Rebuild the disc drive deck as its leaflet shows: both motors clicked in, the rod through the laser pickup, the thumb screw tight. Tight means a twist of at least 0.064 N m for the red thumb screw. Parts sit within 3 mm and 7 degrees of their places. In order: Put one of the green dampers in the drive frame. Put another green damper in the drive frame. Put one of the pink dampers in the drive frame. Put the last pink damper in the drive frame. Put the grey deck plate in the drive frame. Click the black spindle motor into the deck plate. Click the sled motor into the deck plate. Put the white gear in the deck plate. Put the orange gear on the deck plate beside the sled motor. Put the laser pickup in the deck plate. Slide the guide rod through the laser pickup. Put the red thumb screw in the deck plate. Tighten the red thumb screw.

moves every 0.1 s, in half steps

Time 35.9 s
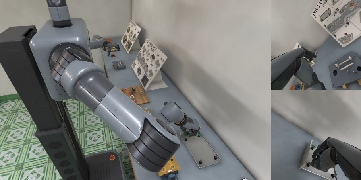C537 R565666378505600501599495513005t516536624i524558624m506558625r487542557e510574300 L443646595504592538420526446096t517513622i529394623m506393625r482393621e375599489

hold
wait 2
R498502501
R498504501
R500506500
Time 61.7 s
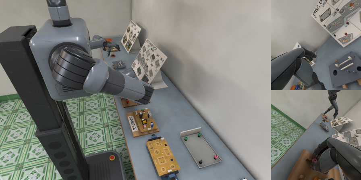C537 R476674486498600507479493597015t516531624i525562625m506562625r487540567e505599377 L443646595504592538420526446096t517513622i529394623m506393625r482393621e376599489

Rt501506500i499494500m500494500
Rt500506500i499494500m500494500
Rt500501500i499494500m500499500
Rt500504499i500498499m500498499
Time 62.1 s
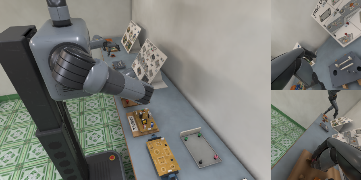C537 R476673486498600507479493597008t516533625i524557626m506558626r487540567e505599377 L443646595504592538420526446096t517513622i529394623m506393625r482393621e376599489

Rt501509497i500497498m500496498r500500499
Rt502513496i500496498m500494497r500500497
Rt502515495i500495498m500494497
R502502501t502513496r500500497
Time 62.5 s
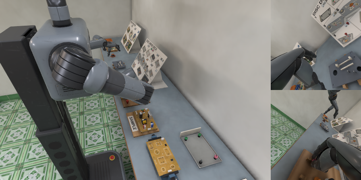C537 R476674486498600507479493598005t517535624i524556625m506557625r487540564e505599377 L443646595504592538420526446096t517513622i529394623m506393625r482393621e376599489

R502488501r500500497
R500474500r500500497
R500464500
R500462500r500500497
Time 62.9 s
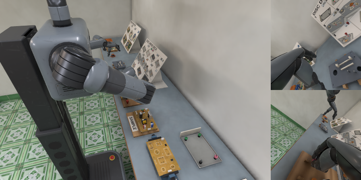C537 R476669487498600507479493598005t517535624i524556625m506557625r487541561e507597377 L443647596504592538420526446096t517513622i529394623m506393625r482393621e376599489

R501476498
hold
R500500500t501511496r500501498
hold
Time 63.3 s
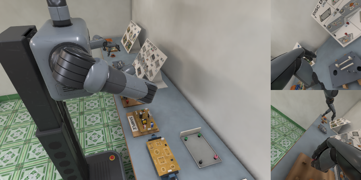C537 R476666486498600507479493598005t517535624i524556625m506557625r487541558e508596376 L443646595504592538420526446096t517513622i529394623m506393625r482393621e376599489

R501494498501502498500
R509470484504510495500t501511497r500501499e512502474
R520448466509518492500e520510446
R539450441514524489500
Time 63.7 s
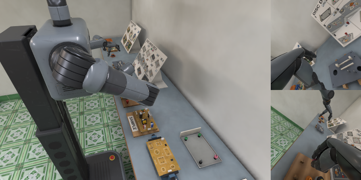C537 R478660483502600510486490598005t517535624i524556624m506557625r487542557e510597371 L443647596504592538420526446096t517513622i529394623m506393625r482393621e376599489

R552468417516528488500
R561484408516530488500
R562496406516530490500
R563502406515528492500e475526382
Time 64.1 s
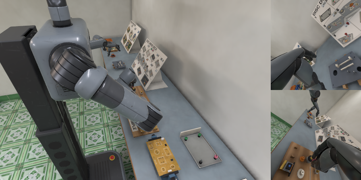C537 R491655465513597520506479598005t517535624i524556624m506557625r486542557e509605346 L444646595504592538420526446096t517513622i529394623m506393625r482393621e375599489

R563504406514528494500e468518384
R563502406512528495500e462510390
R564504404509530498500e458502398
R563502406508530502500e459492406
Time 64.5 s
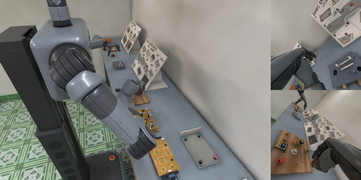C537 R505655446520595525525470592005t517535624i524556624m506557625r486542557e501607322 L443646595504592538420526446096t517513622i529394623m506393625r482393621e375599489

R563502408507528504500e461486413
R565502409505528504500e463480420
R565502407505528506500e464476426
R565500409505528506500e462474432
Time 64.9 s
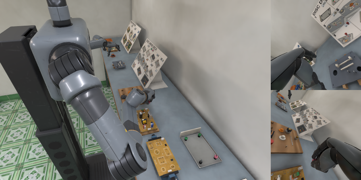C537 R518656426522594525545467583005t517535624i524556624m506557625r486542557e494603305 L443647595504592538420526446096t517513622i529394623m506393625r482393621e375599489

R565502409505528504500e461472440
R565500409505528504500
R565502409505530506500
R564500411505530506500
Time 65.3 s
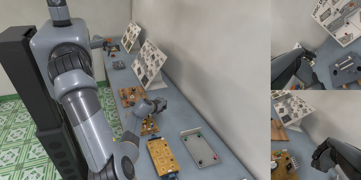C537 R532656406523594524563467570005t517535624i524556624m506557625r486542557e485597293 L443646595504592538420526446096t517513622i529394623m506393625r482393621e376599489

R562500410505528506500e470470462
R563500408505528504500e474470467
R565500409505528506500e477472472
R566500411502528509500e492466477
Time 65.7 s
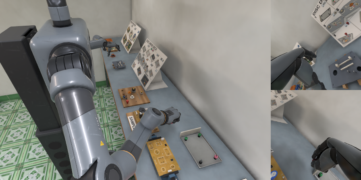C537 R546656386524594522577467555005t517535624i524556624m506557625r486542557e480590285 L443646595504592538420526446096t517513622i529394623m506393625r482393621e376599489

R566500411498530512500e508458481
R566498411494530513500
R566498411492530514500
R566500413489528516500t500511496m500494497r500501500
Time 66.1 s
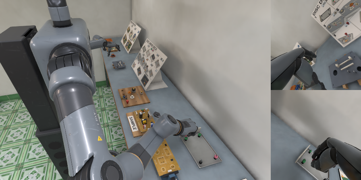C537 R560656367519597515590477537005t517535624i524556624m506557625r486542557e482581282 L443646595504592538420526446096t517513622i529394623m506393625r482393621e375599489

R564506413489528516500
R559520422490528514500
R549534435488526513500e527500514
R533544458489520509500e524514518
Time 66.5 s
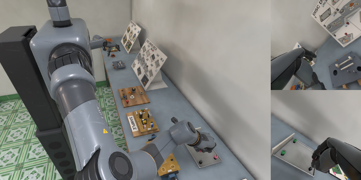C537 R571659351511599506597488521005t516535623i524556624m506557625r486543557e488576283 L443646595504592538420526446096t517513622i529394623m506393625r482393621e375599489

R519544479492514506500
R507528492494508505500
R501510498498504501500
hold
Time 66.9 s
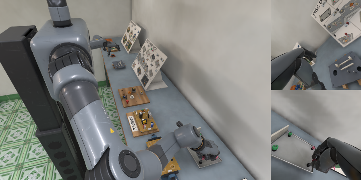C537 R575666346506600500599494512005t516535623i524556624m506557625r486543557e490580286 L444646595504592538420526446096t517513622i529394623m506393625r482393621e375599489

hold
R498500501
R496502501
R498504499
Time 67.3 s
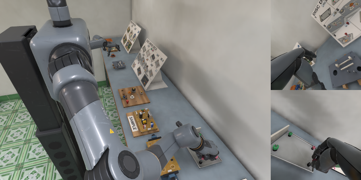C537 R574667346506600500599494512005t516535623i524556624m506557625r486543557e490580286 L443646595504592538420526446096t517513622i529394623m506393625r482393621e375599489

R498504499
R500506500
R500508500
R500508500
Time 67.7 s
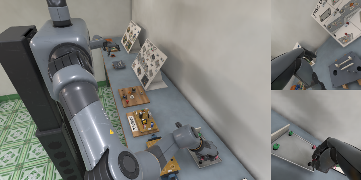C537 R574668346507600500599494512005t516535623i524556624m506557625r486543557e490581286 L443646595504592538420526446096t517513622i529394623m506393625r482393621e375599489

R501508498
R501508498
R500508500
hold
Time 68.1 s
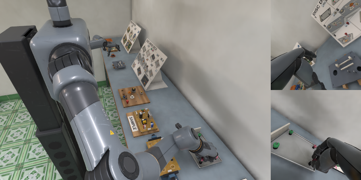C537 R574670346507600500599494512005t516535623i524556624m506557625r486543557e489582287 L443646595504592538420526446096t517513622i529394623m506393625r482393621e375599489

Rt502511497m500493497
hold
hold
hold
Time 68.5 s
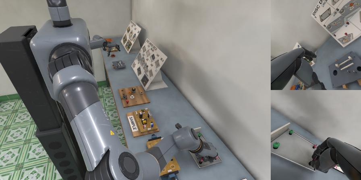C537 R574670346507600500599494512005t516535623i524556624m506557625r486543557e489583287 L443646595504592538420526446096t517513622i529394623m506393625r482393621e375599489

R498504499
R500510500
R500512500
R500512500
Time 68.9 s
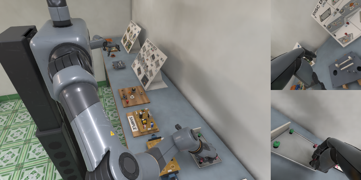C537 R574671346507600500599494512005t517535623i524556624m506557625r486543557e489584287 L443646595504592538420526446096t517513622i529394623m506393625r482393621e375599489

R500510500
R500510500t501508498i500496499m500495498
R500508500t500503499i500499499m500498499
Rt500499500i500501500m500501500
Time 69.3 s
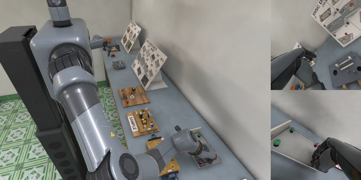C537 R574674346507600500599494512006t517534624i524556625m506558625r486543557e489585288 L443646595504592538420526446096t517513622i529394623m506393625r482393621e375599489

Rt500499500i500501500m500501500
Rt500499500i500502500m500502500
Rt500498500i500502500m500502500
Rt500497500i500504500m500503500
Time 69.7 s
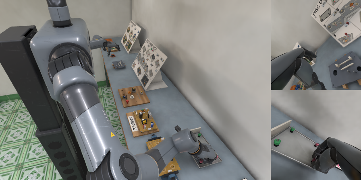C537 R574674346507600500599494512010t516532624i525559624m506560625r486543557e489585288 L443646595504592538420526446096t517513622i529394623m506393625r482393621e375599489

Rm500503500
Rt500499500r500499502
Rr500499505
Ri500501500r500499505
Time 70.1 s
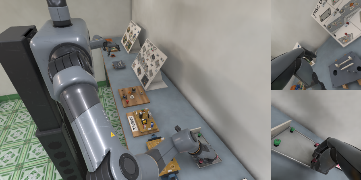C537 R574674346507600500599494512015t516530624i525562625m506563625r487542559e489585288 L443646595504592538420526446096t517513622i529394623m506393625r482393621e375599489

Rr500499505
Rr500499505
Rr500499504
Rr500499503
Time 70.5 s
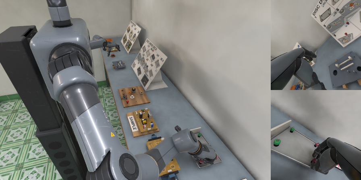C537 R574674346507600500599494512016t516530624i525563625m506563625r487541565e489585288 L443646595504592538420526446096t517513622i529394623m506393625r482393621e375599489

hold
Lm500507500r500502500
Lm500533495r502520501
Li500501500m500555474r504551488
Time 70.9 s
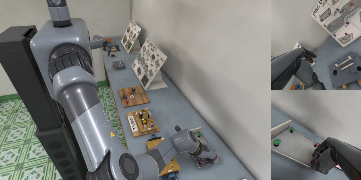C537 R574674346507600500599494512016t516530624i525563625m506563625r487540567e489585288 L443646595504592538420526446091t517513622i529394623m506415622r483406622e375599489

Lm500551458r505562459
Lm500528461r503543448
Lm500509478r501515460
Lr500499485
